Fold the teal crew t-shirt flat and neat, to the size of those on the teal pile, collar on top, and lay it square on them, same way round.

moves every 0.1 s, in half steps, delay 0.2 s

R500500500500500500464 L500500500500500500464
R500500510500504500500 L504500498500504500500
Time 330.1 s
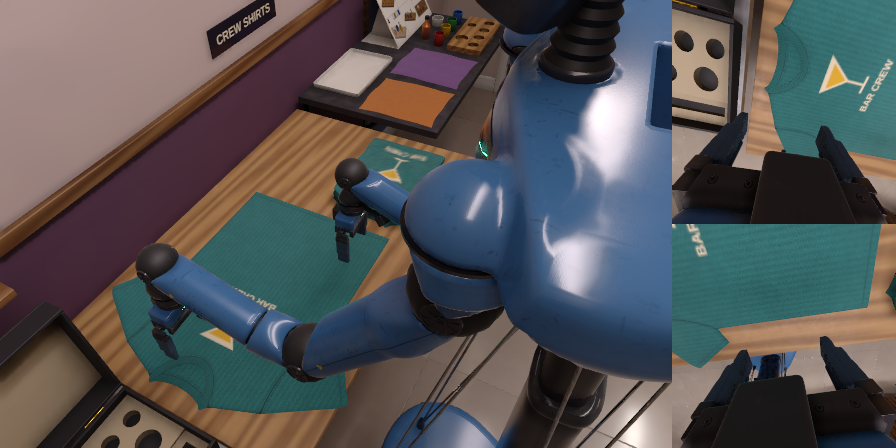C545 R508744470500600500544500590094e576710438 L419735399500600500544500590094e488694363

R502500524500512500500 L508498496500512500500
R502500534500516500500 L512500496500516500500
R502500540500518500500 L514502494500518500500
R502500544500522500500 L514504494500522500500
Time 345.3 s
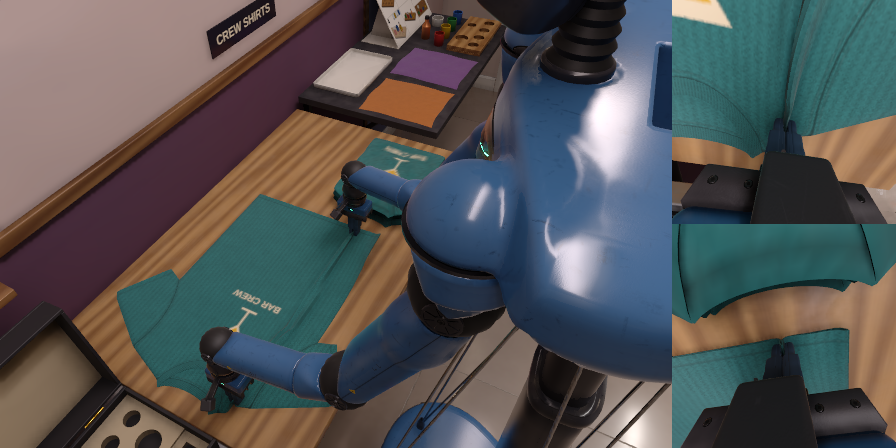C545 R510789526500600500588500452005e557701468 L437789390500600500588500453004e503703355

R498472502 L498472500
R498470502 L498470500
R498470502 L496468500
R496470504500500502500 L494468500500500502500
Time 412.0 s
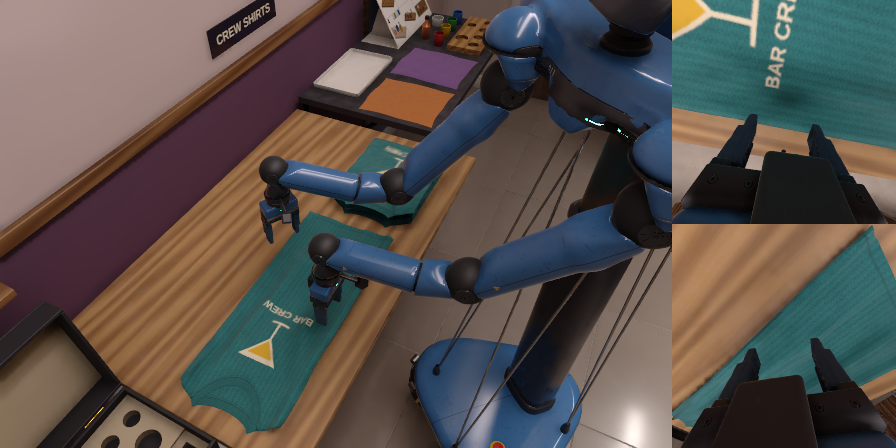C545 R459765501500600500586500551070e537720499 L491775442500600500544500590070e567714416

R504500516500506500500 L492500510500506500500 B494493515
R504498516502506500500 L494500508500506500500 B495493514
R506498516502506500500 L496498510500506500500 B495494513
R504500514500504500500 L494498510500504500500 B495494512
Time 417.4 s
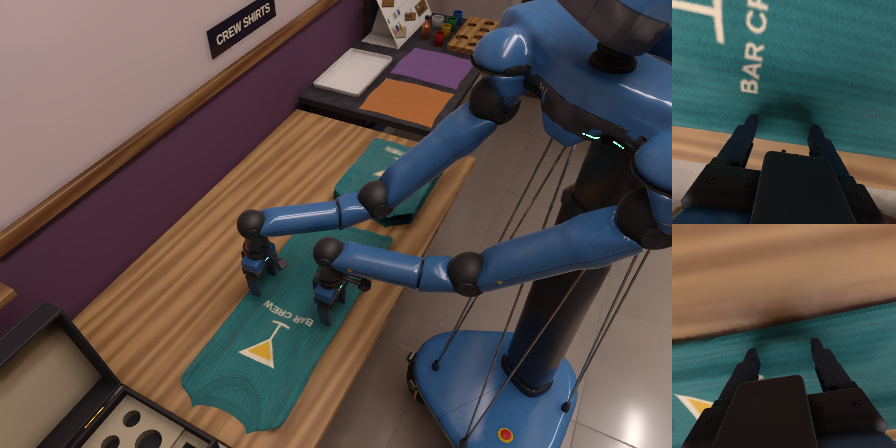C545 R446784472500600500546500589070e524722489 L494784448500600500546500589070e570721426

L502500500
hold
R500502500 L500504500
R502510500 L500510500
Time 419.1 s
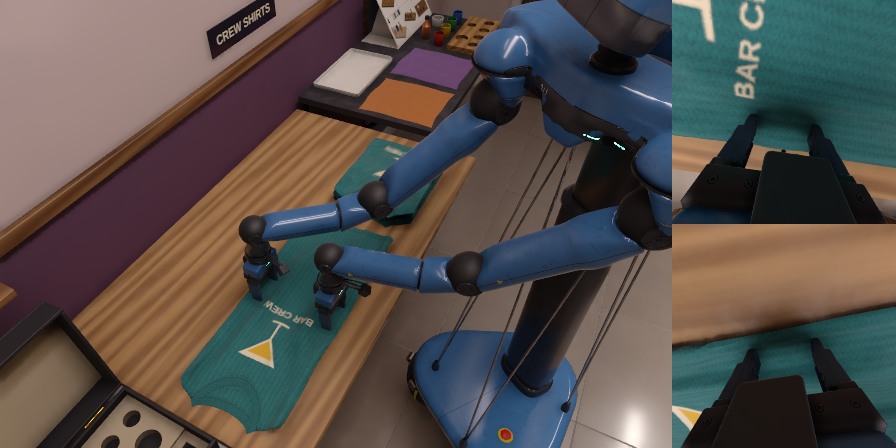C545 R446789472500600500546500589070e523722489 L494789448500600500546500589070e570720426

hold
R498504498500500498490
hold
R500504500500500500497
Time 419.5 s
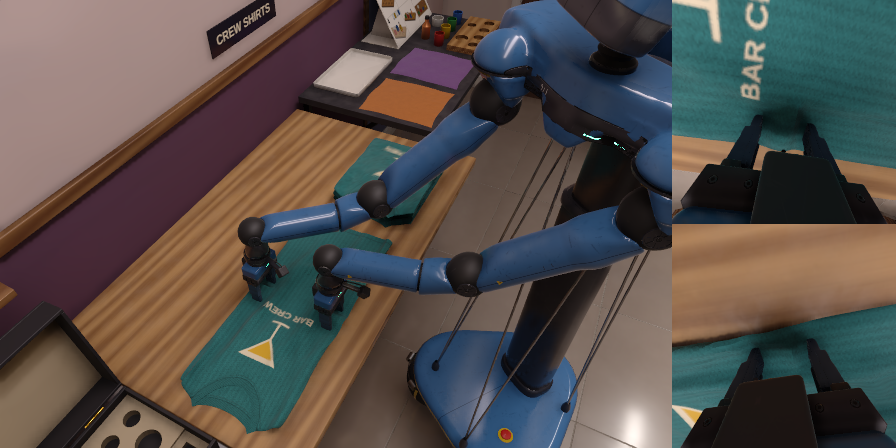C545 R445789471499600500546500589061e523721488 L493789446500600500546500589056e569720425

hold
hold
hold
R498504494500500500490 L496506492500500500490
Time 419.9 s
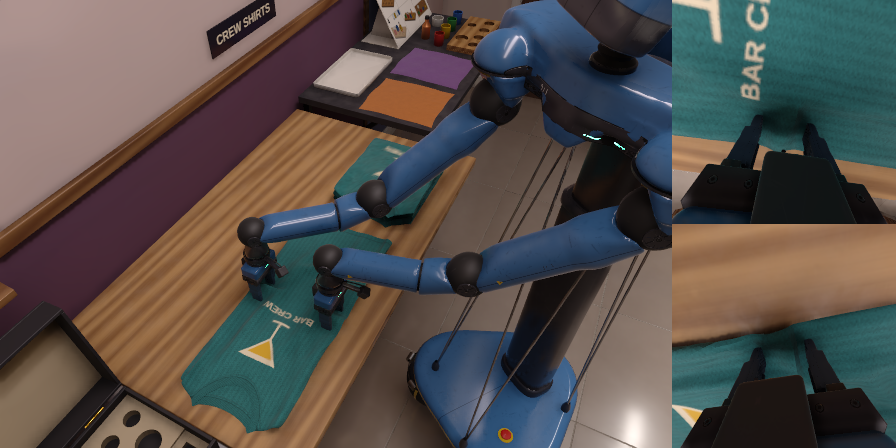C545 R445789471500600500546500589055e522721488 L493789446500600500546500589056e569720425

R496504490500500500490 L494506488500500500490
R496504492500500498497 L496504490500500500490
hold
hold
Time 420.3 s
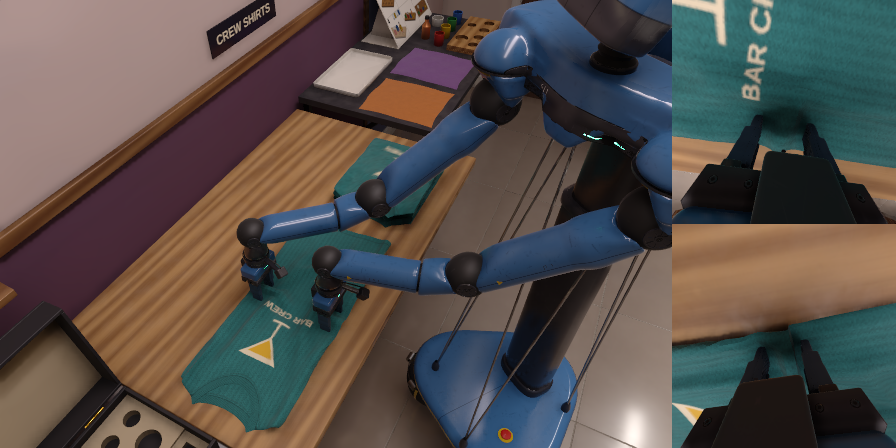C545 R445789470500600500546500589045e522720488 L492789445500600500546500589056e569720425

L502506498500500498496
hold
L502506498500500500497
hold
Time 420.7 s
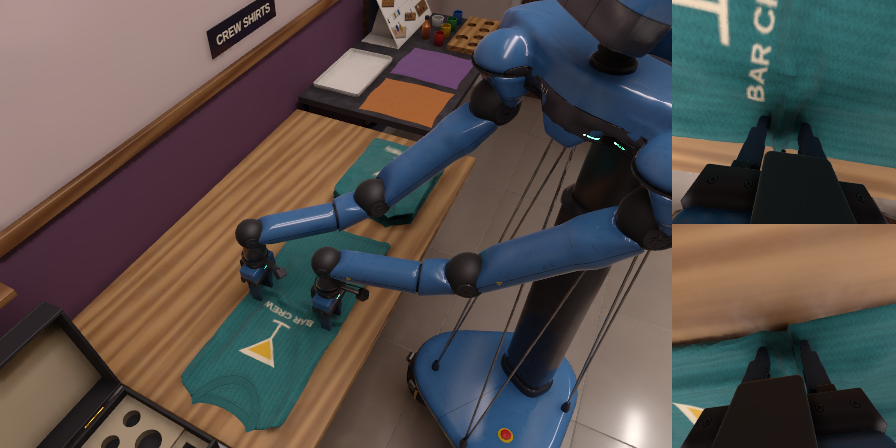C545 R444789469500600500546500589042e521719488 L492789445500600500546500589042e569720424

hold
hold
R498504492500500500490 L498506494500500498490
R494504488500500500490 L496504488500500498490
R496504490500500500490 L498506490500498500497
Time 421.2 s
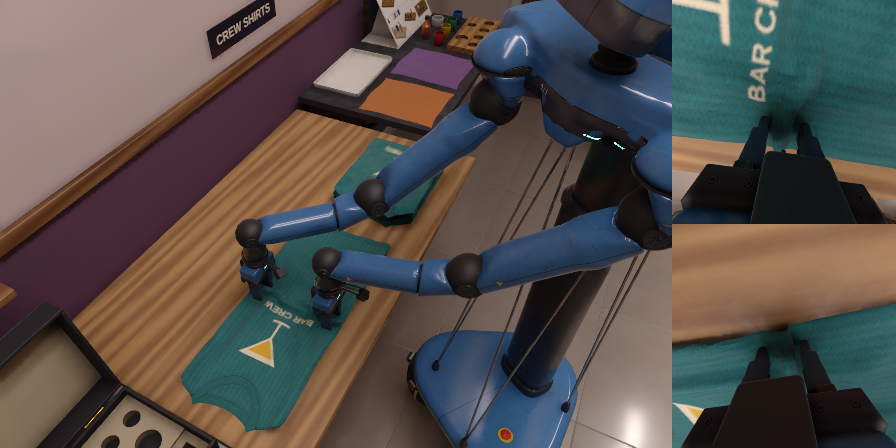C545 R444789469500600500546500589042e521719488 L492789445499600500546500589040e569720424

L498506494
hold
R500504500500500500495
hold
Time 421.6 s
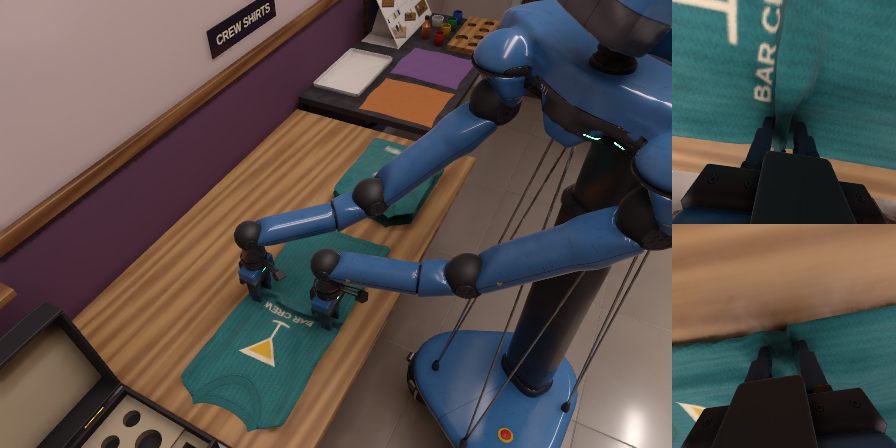C545 R444789468500600500546500589033e520717487 L491788443500600501546500589030e568719424

hold
hold
R498504494500500500490 L500506494498500498490
R494504490500500500490 L496506490498500498490
R496504492500500500497 L498506492500500500497
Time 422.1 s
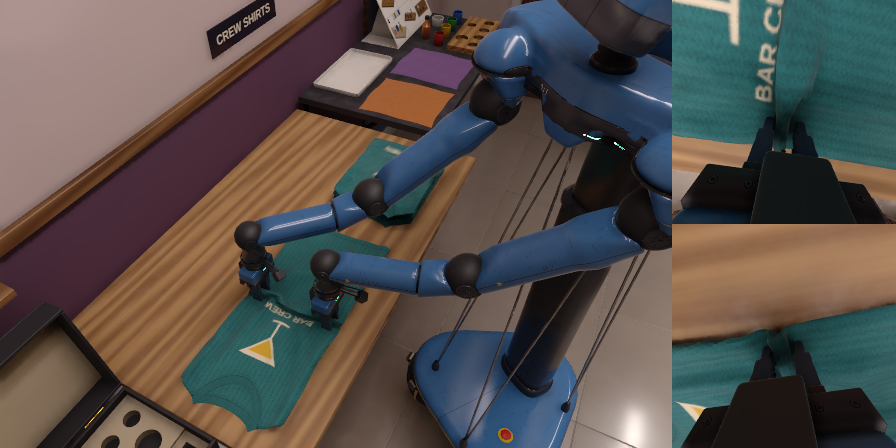C545 R444789468500600500546500589028e520717487 L491788443500600500546500589028e568719424

hold
hold
hold
hold
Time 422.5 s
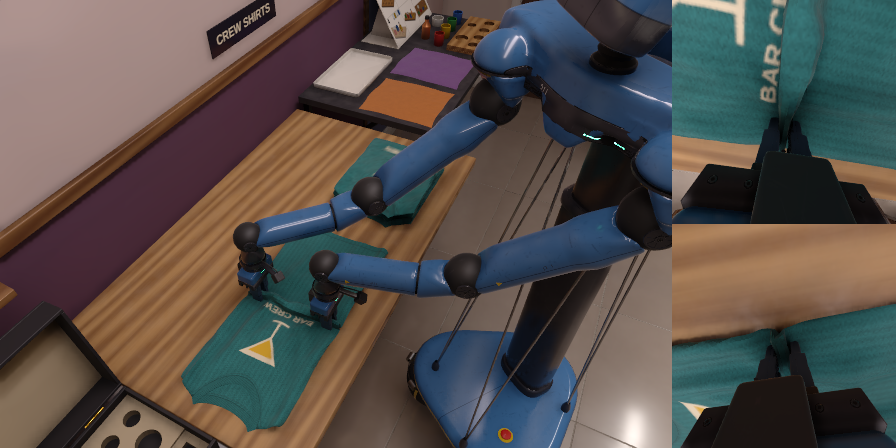C545 R443789466500600500546500589019e519716486 L491788442500600500546500589016e568719423

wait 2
R498504496500500498492 L498506494500500500492
R498504494500500498492 L498506492500500500492
R498504496500500500494 L498506494500500498492
R498504498498500500495
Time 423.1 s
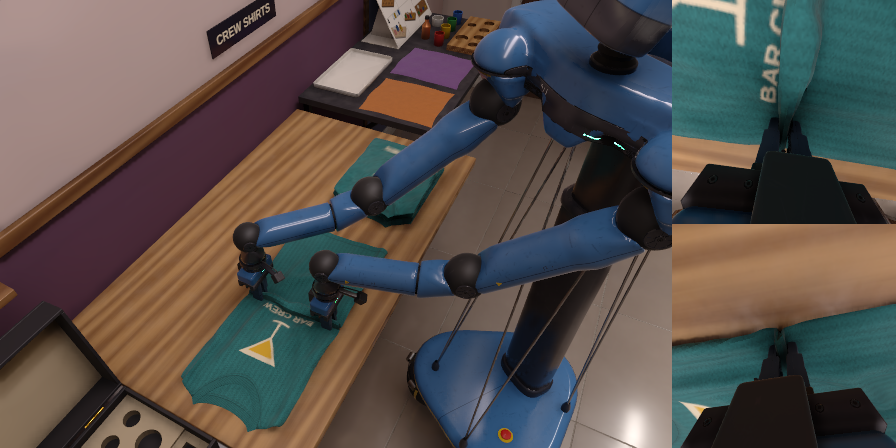C545 R443789466500600500546500589011e519715485 L491788442500600500545500589016e568719423

L500506498498502500495
R500504500500500500500 L500506498498502500495
L502506500500500500500
R500506498
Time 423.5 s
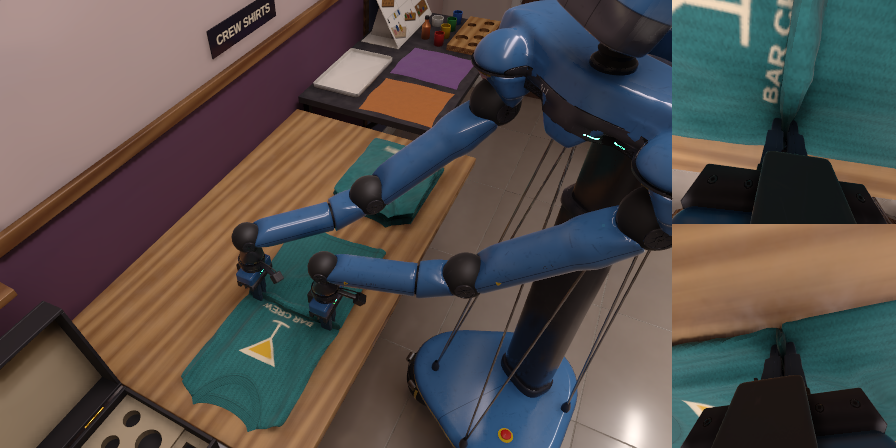C545 R443788466500600500546500589008e518714485 L490788441500600500546500589008e567718423

hold
hold
R500498498498500500500 L500498498498500500500
R498490496496500502500 L500492496496500500500
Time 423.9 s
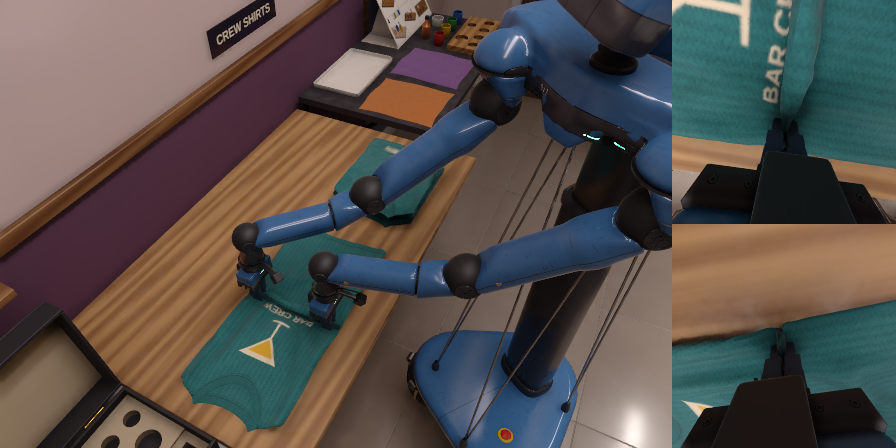C545 R443789466500600500546500589008e518715485 L490788441500600500546500589008e567719423

R496486494496500502500 L500486494496500502500
R496480494496500502500 L500482494496500502500
R498476494496500502500 L498480494494500502500
R498478494494500504500 L496478492494500504500
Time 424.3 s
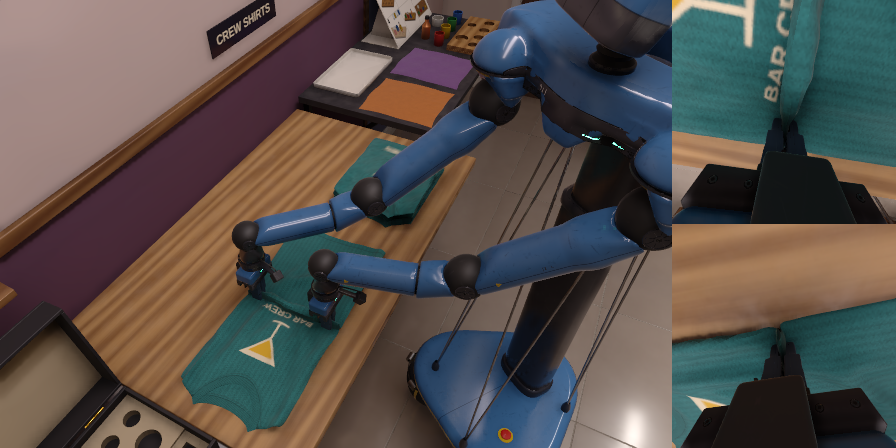C545 R442787465499600498546502589007e519716486 L490787440499600498546502589008e568720423

R496480492492500504500 L496478492494500504500
R496480492492500504500 L496480490492500504500
R494478490492500504500 L496478490490500504500
R494480488490500504500 L496478488490500504500
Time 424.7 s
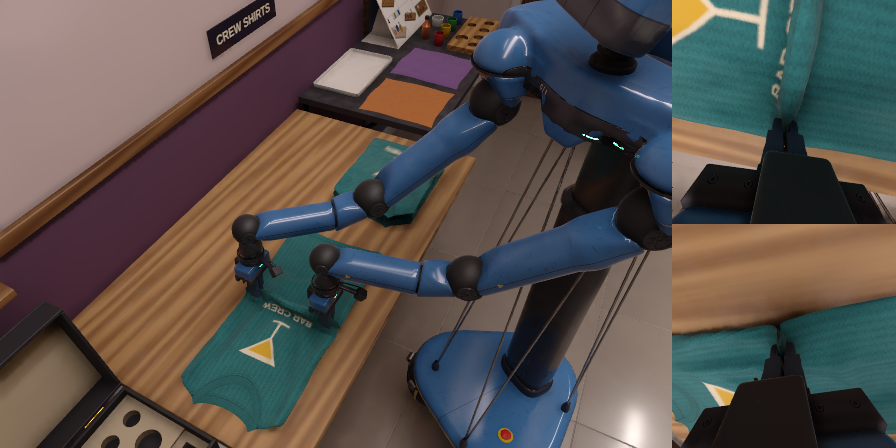C545 R441782463497600493546507589007e521718487 L490782438497600494546507589008e569721423

R492478486490500506500 L494478486488500506500
R492478484488500506500 L492478484488500506500
R494478484488500506500 L492480482488500506500
R492478484488500506500 L492478482488500506500
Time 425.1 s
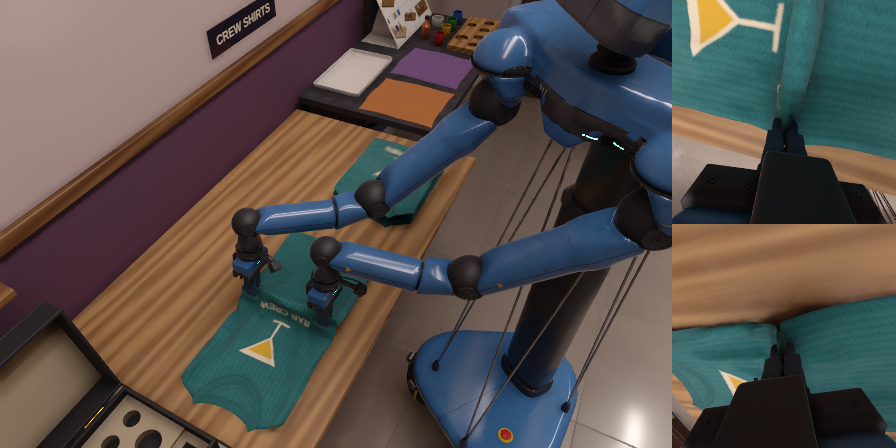C545 R440777461493599487545515588007e522719487 L488777436493599486545515588008e570721424

R492478482488500506500 L492478482488500506500
R490478480488502506500 L490478482488500506500
R490478478488502506500 L490478480486500506500
R490476480486500506500 L490476480486500506500
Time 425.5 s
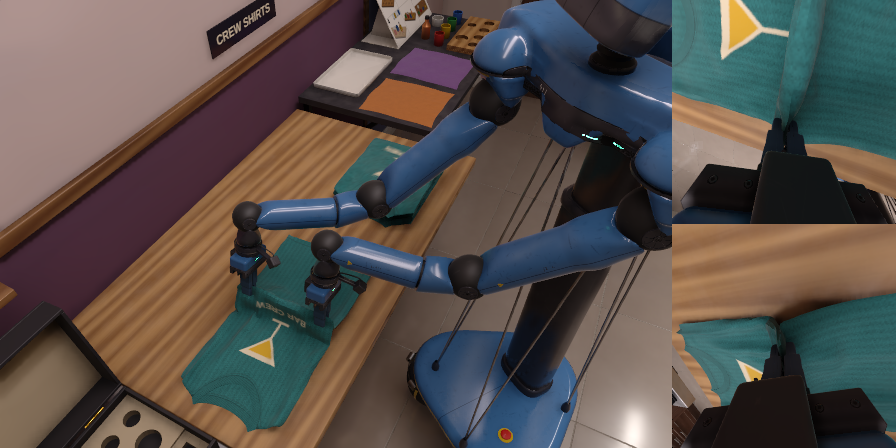C545 R438773457488597478544525586007e523721488 L486773432488597478544525586008e570721424

R490476480486498506500 L490476480486500506500
R490476480486500506500 L490476480486500508500
R490474478488500508500 L490476480488500508500
R490474480488500508500 L492474480488500506500
